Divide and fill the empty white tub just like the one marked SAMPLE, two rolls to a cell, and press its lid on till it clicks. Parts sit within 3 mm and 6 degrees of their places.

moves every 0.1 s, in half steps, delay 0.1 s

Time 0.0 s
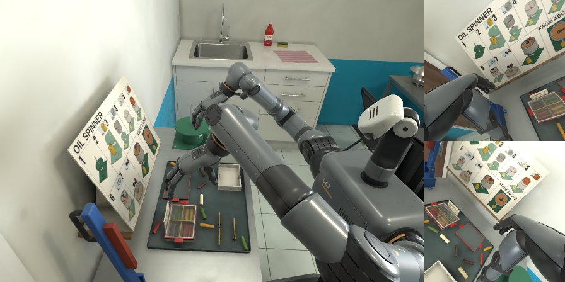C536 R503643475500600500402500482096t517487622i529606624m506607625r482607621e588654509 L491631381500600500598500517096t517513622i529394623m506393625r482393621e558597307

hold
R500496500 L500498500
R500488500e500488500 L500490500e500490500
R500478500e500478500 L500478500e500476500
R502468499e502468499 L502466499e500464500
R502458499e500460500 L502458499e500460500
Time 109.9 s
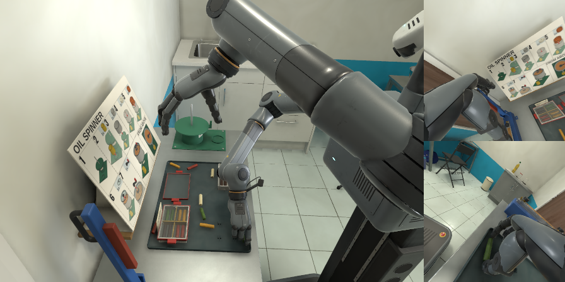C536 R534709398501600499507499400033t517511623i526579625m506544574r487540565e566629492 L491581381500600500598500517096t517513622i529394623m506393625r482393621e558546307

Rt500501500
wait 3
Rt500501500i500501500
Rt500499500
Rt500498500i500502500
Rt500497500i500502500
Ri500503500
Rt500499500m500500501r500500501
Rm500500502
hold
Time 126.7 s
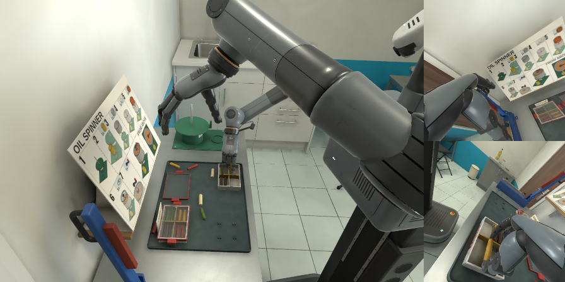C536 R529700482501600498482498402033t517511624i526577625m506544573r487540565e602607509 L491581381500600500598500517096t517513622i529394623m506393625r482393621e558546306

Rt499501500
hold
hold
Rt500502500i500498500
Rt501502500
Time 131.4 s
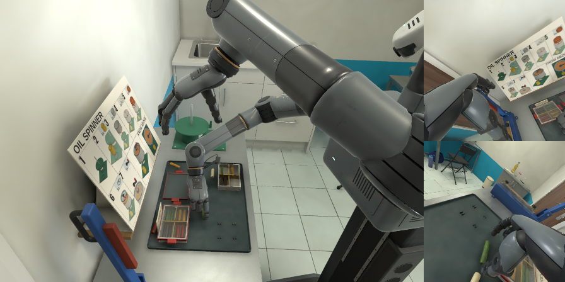C536 R498705422502600499512498401041t517507624i527585625m506544575r487540567e560631487 L491581381500600500598500517096t517513622i529394623m506393625r482393621e558547306

hold
hold
R499506498500496500500
R500510496500492500500
R500512496
R501508497
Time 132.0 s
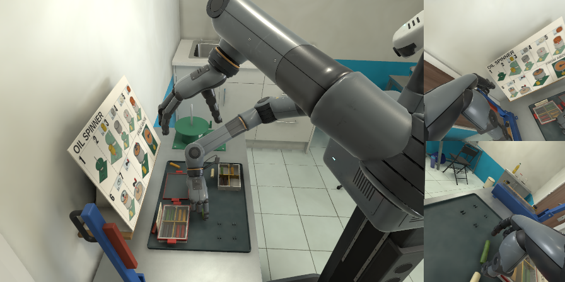C536 R498706422502600499515498401041t517507624i527585625m506544575r487540567e560632486 L491581381500600500598500517096t517513622i529394623m506393625r482393621e558547306

R502506499
R502504499498498501500
R502504495
R503506492500500500500
R503504489
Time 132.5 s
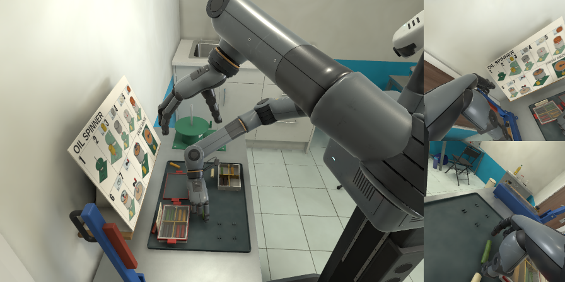C536 R498708421502600498516498401041t517507624i527585625m506544575r487540567e559633485 L491581381500600500598500517096t517513622i529394623m506393625r482393621e558547306

R503502489
hold
hold
hold
hold
hold
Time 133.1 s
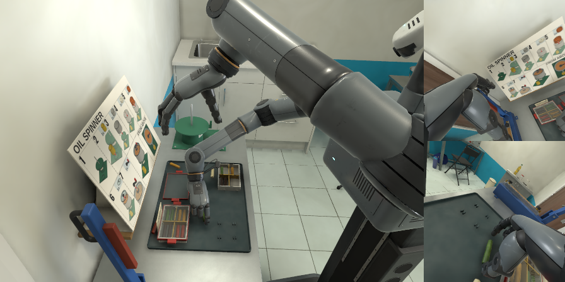C536 R498709419502600498516498401041t517507624i527585625m506544575r487540567e559633485 L491581381500600500598500517096t517513622i529394623m506393625r482393621e558547306

R497500504500502500500
R496500506499504498500
R498502505
R499502503
hold
hold
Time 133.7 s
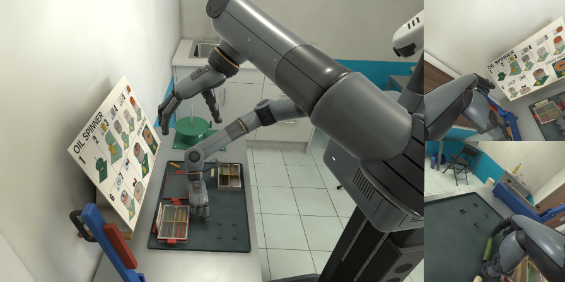C536 R498709420503600498514497401041t517507624i527585625m506544575r487540567e559634485 L491581381500600500598500517096t517513622i529394623m506393625r482393621e558547306

Rt500501500i500499500
Rt500504500i500497500
hold
Ri500496500
Rt500503500i500496500
Rt500503500i500496500
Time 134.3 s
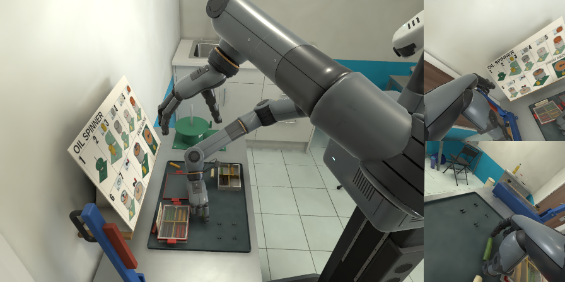C536 R498709420503600498514497401035t517511624i527581625m506544575r487540567e559634485 L491581381500600500598500517096t517513622i529394623m506393625r482393621e558547306

Ri500495500
Rt500499500i500498499
Rt500499500r500500499
Rm500500499
Rt500502500i500499500
Rr500500499
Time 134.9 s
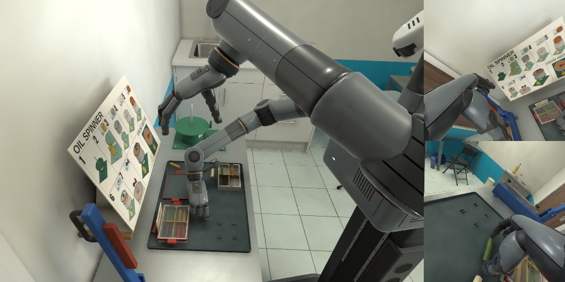C536 R498709420503600498514497401034t517511624i526578624m506544574r487540566e559634485 L491581381500600500598500517096t517513622i529394623m506393625r482393621e558547306

Rm500500499
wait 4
Rt500501500
Rt500499500i500501500
hold
Rt500498500i500502500
Rt500497500i500503500
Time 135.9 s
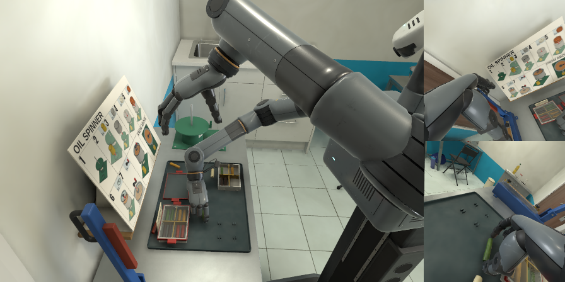C536 R498709420503600498514497401035t517510624i527580625m506544573r487540565e559634485 L491581381500600500598500517096t517513622i529394623m506393625r482393621e558547306

Rt500499500i500503500m500500501r500500501
hold
Rm500500502
Ri500501500r500500501
R500502500
Rt500505500i499495500
Rt500504500
Rt500504500
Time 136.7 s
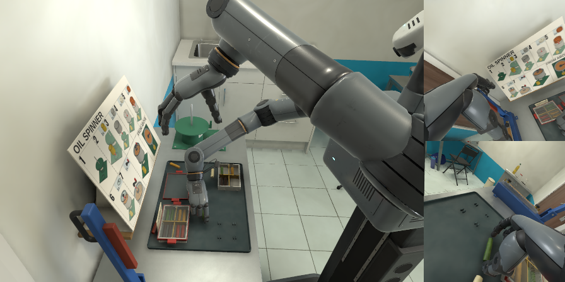C536 R498709420503600498514497401033t516512624i527580625m506544575r487540567e559634484 L491581381500600500598500517096t517513622i529394623m506393625r482393621e558547306

Rt501500500i500499500
Rm500500499r500500499
hold
Rt500501500i500499500m500500498
Rr500500499
hold
R502488504500502500500
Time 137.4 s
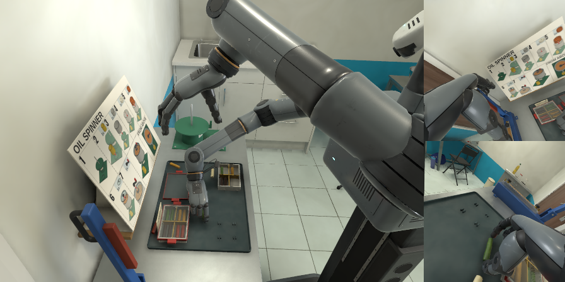C536 R498709420503600498514497401034t517511624i526579625m506544573r487540566e559634484 L491581381500600500598500517096t517513622i529394623m506393625r482393621e558547306

R506470512
R516464535500506500500
R527472565500510500500
R536480587500512500500t499501500
R538486595500514500500
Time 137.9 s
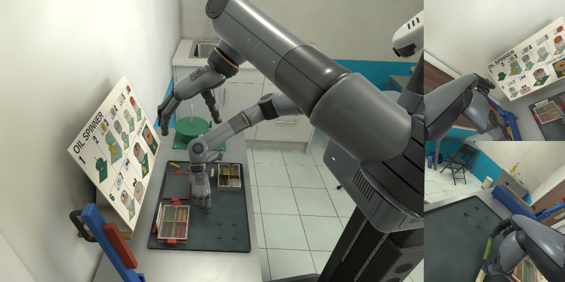C536 R502702430502600498509498400034t517511624i526579625m506544573r487540565e568627495 L491581380500600500598500517096t517513622i529394623m506393625r482393621e558547306

R538490595500514500500
R537490594500514500500t500501500
R538490595502514499500e562460533
R538488595502512499500
R539490594500512500500
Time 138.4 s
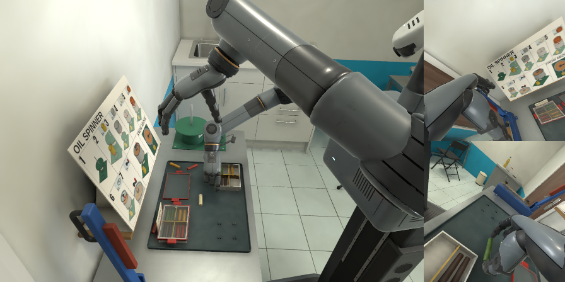C536 R511699454501600498497498400033t516512624i526579625m506544573r487540565e582617504 L491581381500600500598500517096t517513622i529394623m506393625r482393621e558547306

R537490594500514500500t501501500
R535494590500514500500i500498500
R532502580502512499500
R524514560502508499500
R510524529
